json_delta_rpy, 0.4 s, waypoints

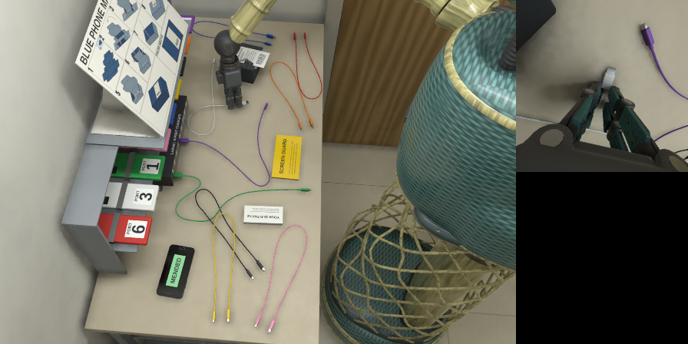R 772 -97 22, -15 18 -97, -67 71 23, 16. Base. Camera 181 882 1396, 24 -47 -85, -89 -45 0

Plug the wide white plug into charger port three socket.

{"arm": {"position": {"x": -2.7, "y": 3.2, "z": -0.8}, "rotation": {"roll": -7.7, "pitch": -7.0, "yaw": 0.4}, "grip": 0.13}, "base": {"forward": 0.2, "left": 0.0, "turn_left": 0.0}}
